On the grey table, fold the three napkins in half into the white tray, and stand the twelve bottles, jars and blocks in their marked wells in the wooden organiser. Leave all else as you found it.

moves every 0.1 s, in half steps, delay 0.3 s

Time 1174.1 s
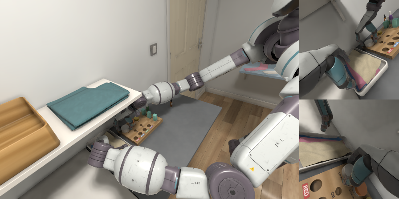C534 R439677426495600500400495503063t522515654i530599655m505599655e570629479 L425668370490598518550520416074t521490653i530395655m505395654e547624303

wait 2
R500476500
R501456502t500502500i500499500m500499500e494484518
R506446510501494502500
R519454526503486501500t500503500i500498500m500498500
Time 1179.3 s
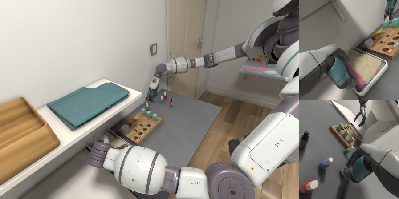C534 R490674517477597508448495415017t521538653i530577654m506574655e624618551 L425668370490598518550520416074t521490653i530395655m505395654e547623303

Rt500499500i500495500m500501500
Ri500495500
Ri500495500
Rt500502500i500499500m500499500
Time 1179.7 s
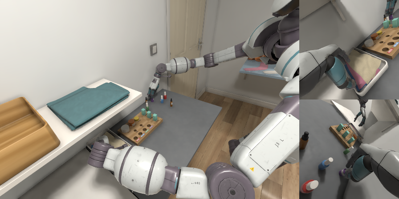C534 R490674517477597508448495415009t522541653i530571655m506569655e624618551 L425668370490598518550520416074t521490653i530395655m505395654e547623303

Rt500506499i500498499m500498500
Rt500505499i500499499
Rm500498499
Rt500504499i500498499m500497499
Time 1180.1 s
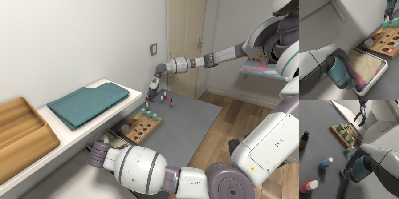C534 R490674517477597508448495415009t522540653i530567655m506571655e624618551 L425668370490598518550520416074t521490653i530395655m505395654e547624303

Rt500505499
Rm500497499
Rt500506499i500497499m500496499
R500490500i500496499m500496498
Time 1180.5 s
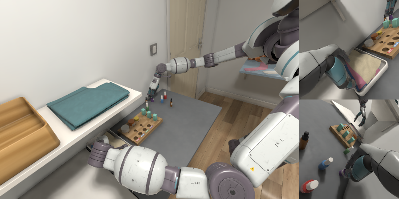C534 R490674517477597508448495415006t522542653i530566654m506570655e624618551 L425668370490598518550520416074t521490653i530395655m505395654e547623303

R501472502t500507498m501495498
R500452500
R500440500500502500500t500508498
R507434484500508500500m500495498e507472519
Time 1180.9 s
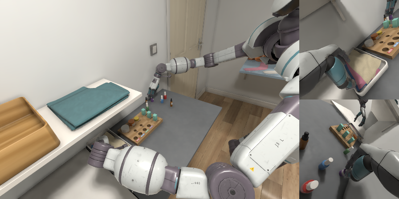C534 R490673517477597508448495415005t522542653i530565654m505570655e624617551 L425668370490598518550520416074t521490653i530395655m505395654e547624303

R519434462500516500500
R525444442500522500500m500494498
R520458434500522500500t499509498i499496499
R510474428500522500500
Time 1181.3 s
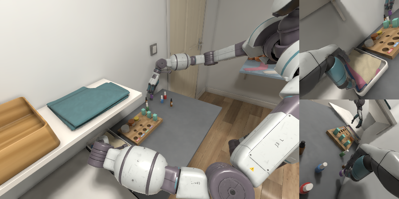C534 R490662516477597509446495416004t522543653i530565654m506570655e624613554 L425668370490598518550520416074t521490653i530395655m505395654e547624303

R500480420498522501500m501494497
R494484414498522501500
R492486411500520500500
R489490406500520500500
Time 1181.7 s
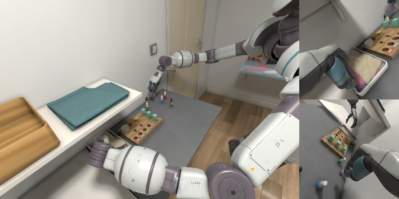C534 R494652501479597513431495427004t522543653i529565654m505569655e625612555 L425667370490598518550520416074t521490653i530395655m505395654e547624302

R487492407500522500500
R488496409500522500500
R490498412500520500500e448526454
R490500412500520500500e448526450
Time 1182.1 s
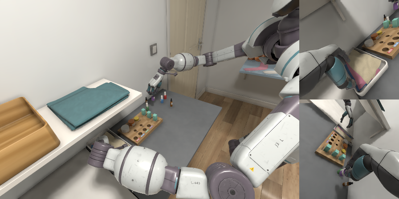C534 R493649482481597516421495439004t522543654i529564654m506569655e616618547 L425668370490598518550520416074t521490653i530395655m505395654e547624302

R490500412501520502500e445528442
R489504410501520502500e447530437
R486506412500520500500
R481504416502518499500t499509497i500498499
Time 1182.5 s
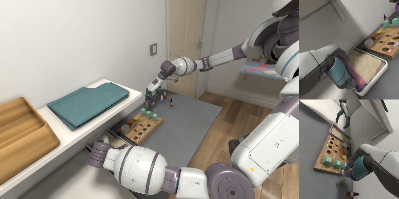C534 R490649464484597518412494452004t522543654i529564654m506569655e605624537 L425668370490598518550520416074t521490653i530395655m505395654e547624302

R477506420502518499500
R473516425501518502500
R469532427501518502500
R473548441501514502500
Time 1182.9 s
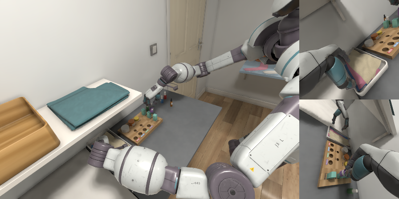C534 R487650445487597521406495465004t522543653i529565654m506569655e594630521 L425668370490598518550520416074t521490653i530395655m505395654e547624302

R483556466e491520463
R494558487500502500500e506516487
R499548498
R501530502
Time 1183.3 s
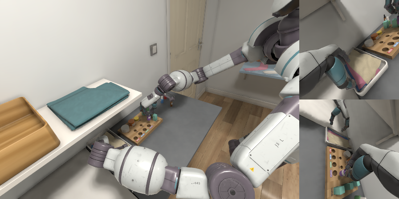C534 R481657432489597522403495476004t522543653i530565654m506569655e588635508 L425668370490598518550520416074t521490653i530395655m505395654e547624302

hold
R500502500
hold
hold
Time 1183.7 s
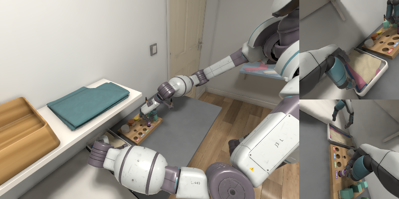C534 R481666431490597522403495477004t522543653i530565654m506569655e589637508 L425668370490598518550520416074t521490653i530395655m505395654e547624302

R499502503498500497500
R497502502494500494500
R495500503494500494500
R495500503494500494500
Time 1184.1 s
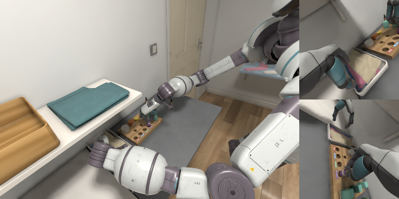C534 R481666431490597522403496476004t522543653i530565654m506569655e590637508 L425668370490598518550520416074t521490653i530395655m505395654e547624302

hold
hold
hold
hold
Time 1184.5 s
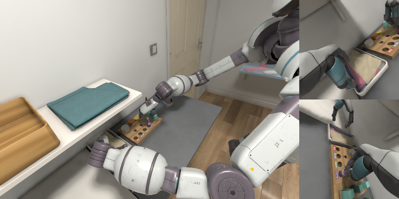C534 R480666432494598518403498477004t522543653i530565654m506569655e589636508 L425668370490598518550520416074t521490653i530395655m505395654e547624302

R502502499t498509497i500498499m500493496
hold
hold
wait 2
R502500499
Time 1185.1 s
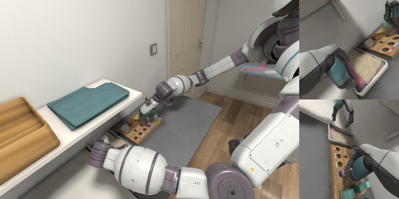C534 R481667431494598518403498477004t522543653i530565654m505569654e589637508 L425668370490598518550520416074t521490653i530395655m505395654e547624302

R502502499
hold
R500504500
R500506500
R500508500
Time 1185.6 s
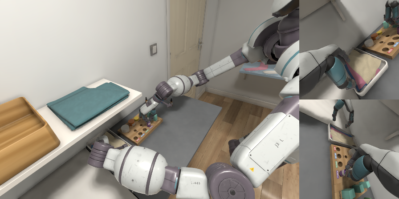C534 R481667431494598518403498477004t522543653i530565654m505569654e590637508 L425668370490598518550520416074t521490653i530395655m505395654e547624302

R500510500
R500512500
R500512500
R500510500
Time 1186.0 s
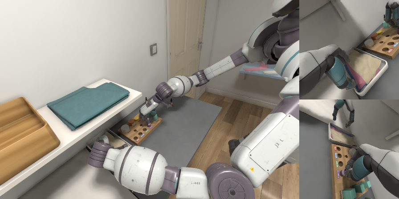C534 R481669431494598518403498477004t522543653i530565654m505569654e590637507 L425668370490598518550520416074t521490653i530395655m505395654e547624302

R500510500
R500508500
R500504500
R500502500
